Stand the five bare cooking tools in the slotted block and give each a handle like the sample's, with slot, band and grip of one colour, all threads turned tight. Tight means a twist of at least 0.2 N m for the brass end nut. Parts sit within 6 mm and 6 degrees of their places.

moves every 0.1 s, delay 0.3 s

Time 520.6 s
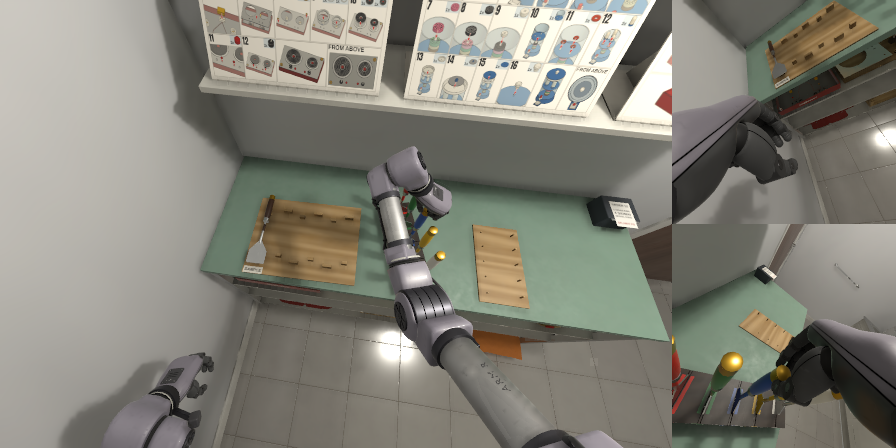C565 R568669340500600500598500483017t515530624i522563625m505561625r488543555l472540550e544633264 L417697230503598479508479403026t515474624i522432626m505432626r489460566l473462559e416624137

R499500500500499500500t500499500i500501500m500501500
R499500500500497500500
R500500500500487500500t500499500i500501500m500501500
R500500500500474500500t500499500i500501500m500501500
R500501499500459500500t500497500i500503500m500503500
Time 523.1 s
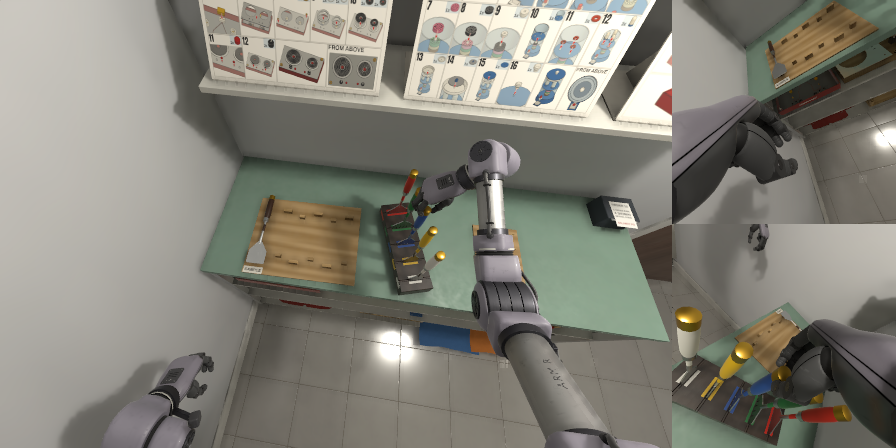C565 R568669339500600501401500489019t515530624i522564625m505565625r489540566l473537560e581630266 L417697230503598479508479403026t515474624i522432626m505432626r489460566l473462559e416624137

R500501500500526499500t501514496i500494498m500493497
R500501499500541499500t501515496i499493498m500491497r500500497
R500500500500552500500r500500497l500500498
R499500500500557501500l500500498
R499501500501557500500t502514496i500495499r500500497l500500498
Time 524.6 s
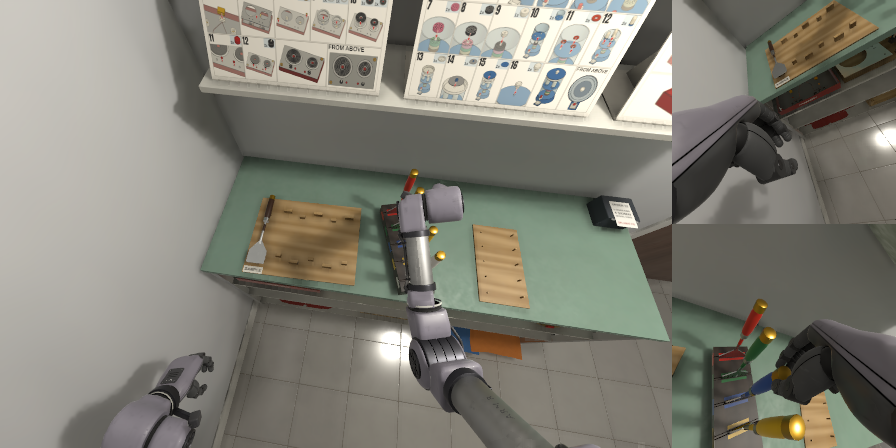C565 R568669340498600500562501579016t515531624i522561625m505563625r488542556l473539552e552648243 L417697230503598479508479403026t515474624i522432626m505432626r489460566l473462559e416624137

R500500500499547499500
R500500499499536499500
R500500499499521499500
R500500500
Rt501512497i500496499m500493497
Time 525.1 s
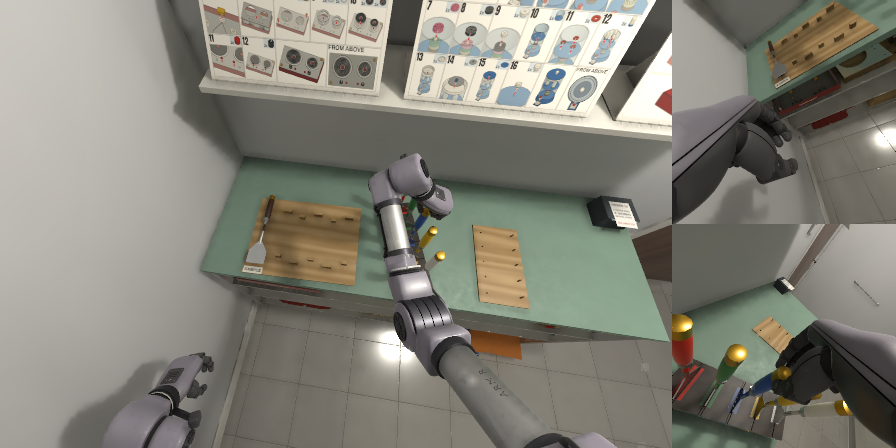C565 R568669340499600501600501495016t515531624i522561625m505563625r488543556l472540551e544636259 L417697230503598479508479403026t515474624i522432626m505432626r489460566l473462559e416624137

Rt501509497i500497499m500494497
Rt501507498i500498499m500495498
Rt500503500i500499500m500498500
R500500501500499500500t500501500i500501500m500500501
Rt500499500m500501500
R500501500500497500500i500501500
R500501499500487500500t500499500i500501500m500501499
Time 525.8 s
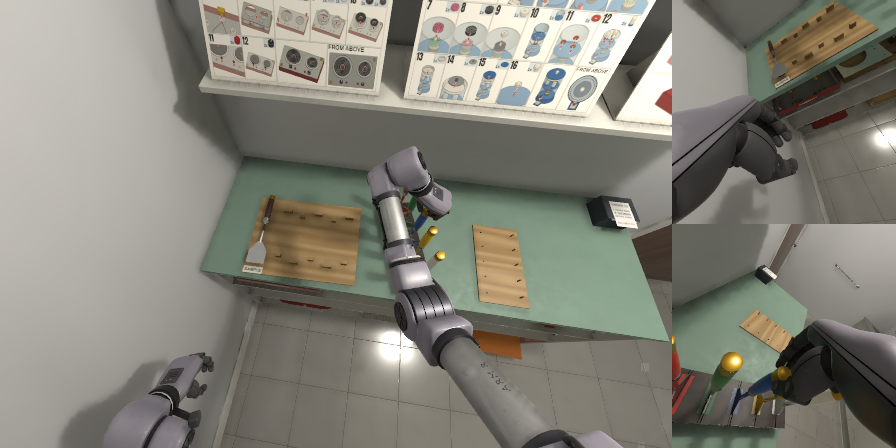C565 R568669340500600500599500483017t515530624i522561625m505563625r488543556l472540551e544633264 L417697230503598479508479403026t515474624i522432626m505432626r489460566l473462559e416624137

R499500499500474500500t500497500i500503500m500503500
R499501499500459500500t500494500i501507500m500506500r500499503l500499502
R500501499500449500500t500495500m500505500r500499505l500499504
R500500499500444500500t500498500r500499505l500499505
R500500499500442500500r500499505l500499505
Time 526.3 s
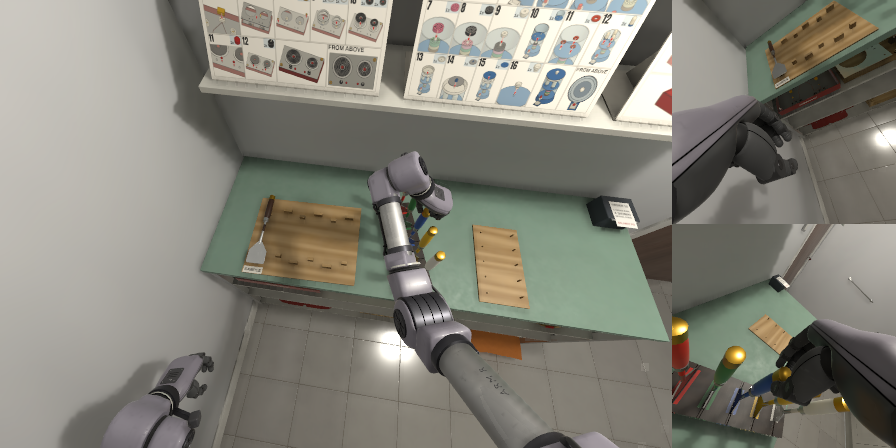C565 R568669340500600500600500503021t515528624i522563625m505565625r488543556l472540551e543637259 L417697230503598479508479403026t515474624i522432626m505432626r489460566l473462559e416624137

R500500500501441500500r500499504l500499504
R501500499501443500500r500498504l500499503
R500499500501442501500r500499503
R500499500500443501500l500500501
R500499500500443501500
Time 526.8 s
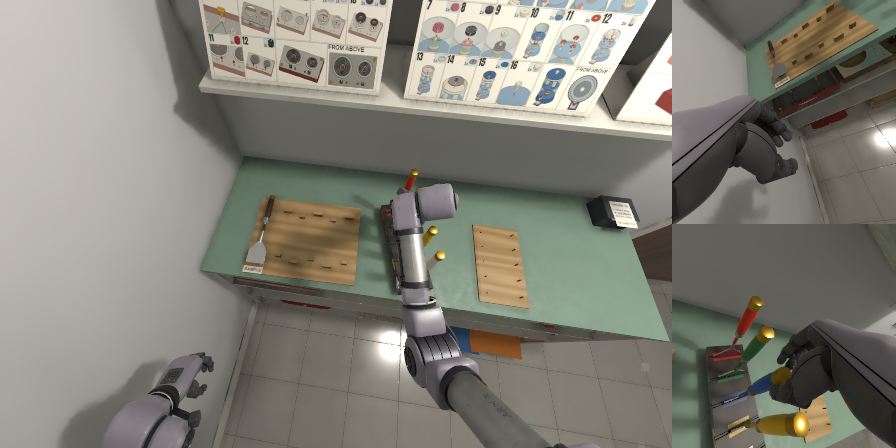C565 R568669340501600499552501586031t515524624i523570625m505570625r489541563l473538557e551648243 L417696230503598479508479403026t515474624i522432626m505432626r489460566l473462559e416624137

R501500499499441501500
R501500499499443502500
R501499500499441502500
R501499500499442502500
R501498500499445501500t500502500i500499500m500498500
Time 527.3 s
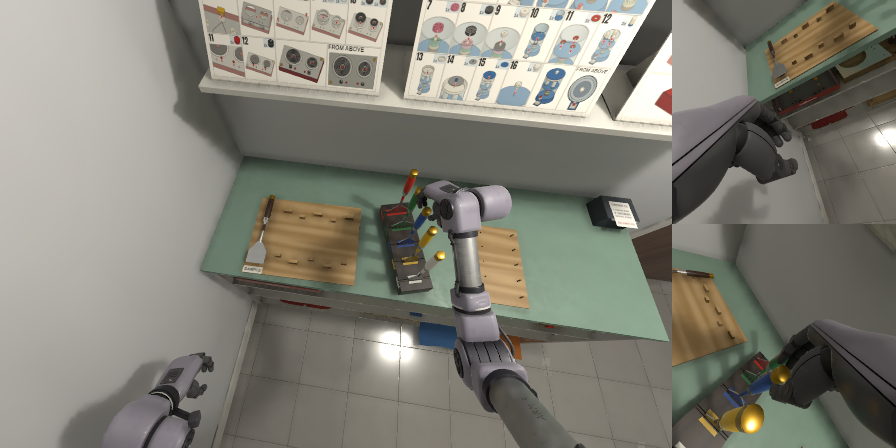C565 R568669340502600500452501588031t515524624i523570625m505570625r489540566l473538559e577646243 L417697230503598479508479403026t515474624i522432626m505432626r489460566l473462559e416624137

R501498500499453501500t500505500i500496500m500495500
R500499500499464501500t500505500m500495500
R500499499499479501500t500505500i500496500m500495500
Rt500504500i500496500m500495500
Rt500504500i500496500m500495500
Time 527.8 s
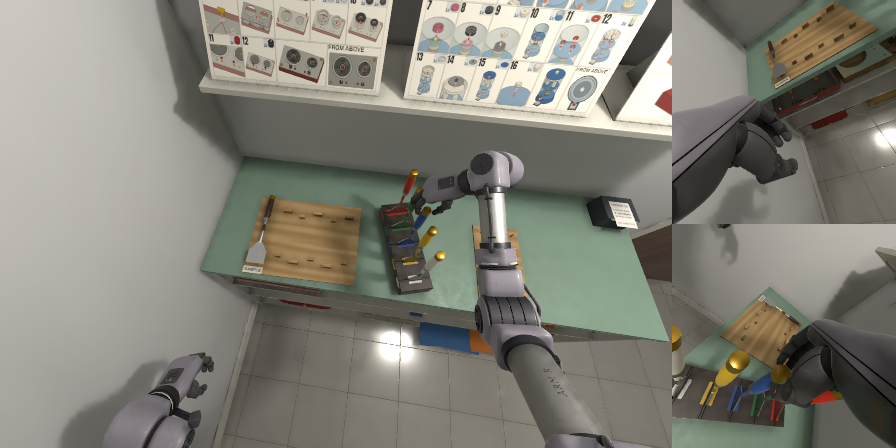C565 R568669340501600501400501508027t515526624i522568625m505568625r489540566l473538559e582633262 L417697230503598479508479403026t515474624i522432626m505432626r489460566l473462559e416624137

R500500500500503500500t500499500i500496500m500499500
R500500500500513500500t501507498i500499499m500498498r500500499
R500501500500526500500t501513496i500497499m500495497r500500497l500500498
R500501500500541500500t502518494i500495498m500492496
R500501500500553500500r500500497l500500497
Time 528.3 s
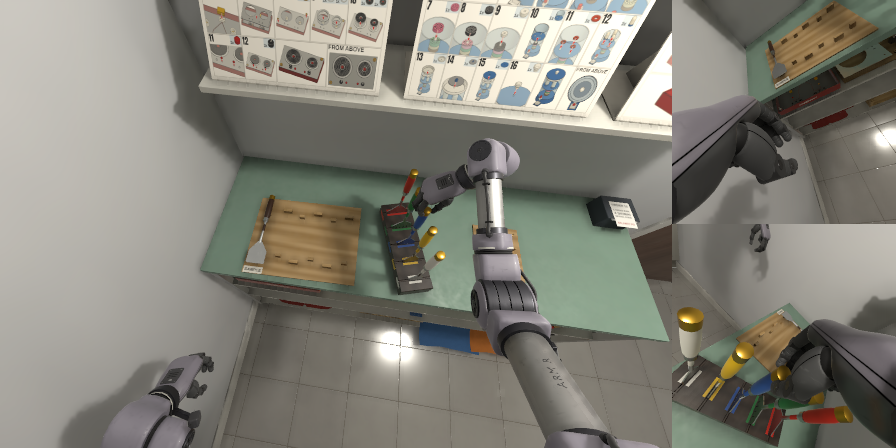C565 R568669339500600501400500490019t515529625i522563625m505563626r489540566l473538559e581629267 L417697230503598479508479403026t515474624i522432626m505432626r489460566l473462559e416624137

R499500499500558500500t502514496m500491497r500500497
R498500500501557500500l500500498
R499500501501557500500r500500497l500500498
R500500501501559500500r500501497l500500498
R500500500501559500500
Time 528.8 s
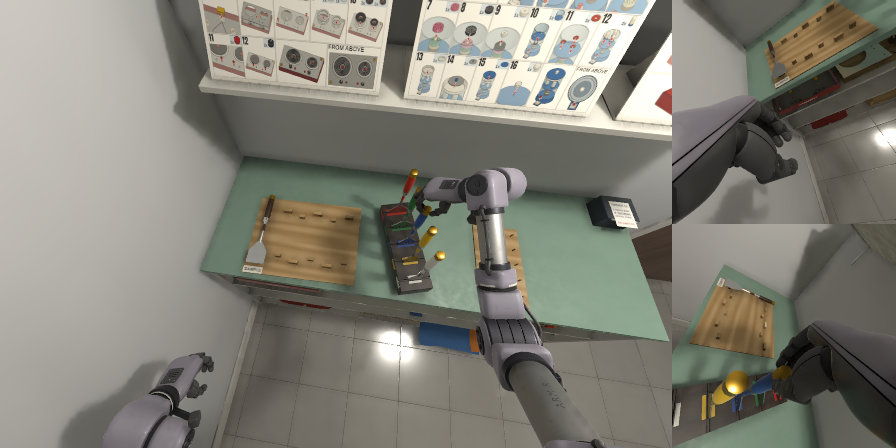C565 R568669339501600499421501562016t515532624i522562625m505564625r489540562l473538556e584641250 L417697230503598479508479403026t515474624i522432626m505432626r489460566l473462559e416624137

R499500500500559499500t501514496r500501497l500501498
R500501501500559499500
R500501501500557499500
R500500500499557499500r500501499l500501498
R499501500499558499500
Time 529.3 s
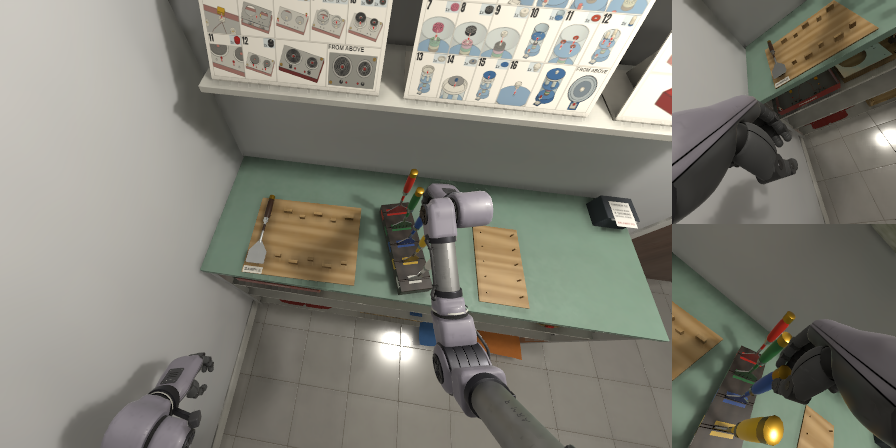C565 R568669340499600500515500599016t515532624i522562625m505564625r488541558l473538554e561649240 L417697230503598479508479403026t515474624i522432626m505432626r489460566l473462559e416624137

R499501501499558499500
R500500501499557499500
R500500500499548499500
R500500499499536499500
R500500499499520499500
